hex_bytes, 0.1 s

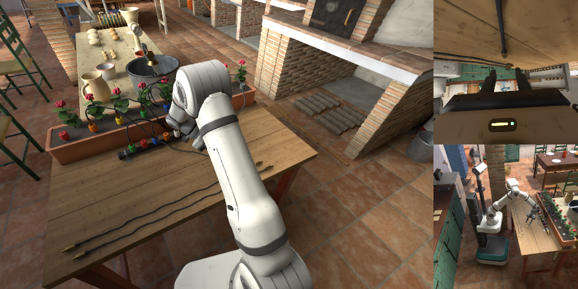R 26 586 546, 79 58 -22, 27 -1 96, 42. Base. Camera 1446, 0 71 70, 100 0 0

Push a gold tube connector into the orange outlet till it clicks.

82A7FE82D8008008009F5800800800
